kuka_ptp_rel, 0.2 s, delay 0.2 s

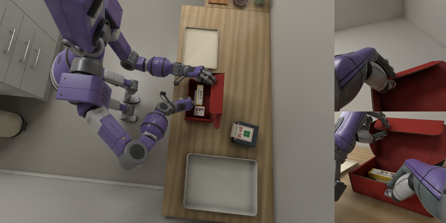R joints -61 133 51 118 -9 -39 142, 516 -72 53, 18 52 -84, 98 0 21, 0, tips 16 40 124, 21 52 126, 5 51 124, -12 49 121. L joints 40 -13 -5 87 -44 28 42, 623 -12 188, 90 -42 -8, -9 0 -100, 10, tips 14 -35 124, 23 -56 125, 6 -64 127, -10 -43 56. Torso joints 393. Base. Camera 428 -364 1058, -2 20 -98, 100 10 0

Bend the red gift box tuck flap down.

R: GRIP(0.2)
L: GRIP(20.9)
L: SET_ring({ring_x 0.0, ring_y -0.3, ring_z 2.5})
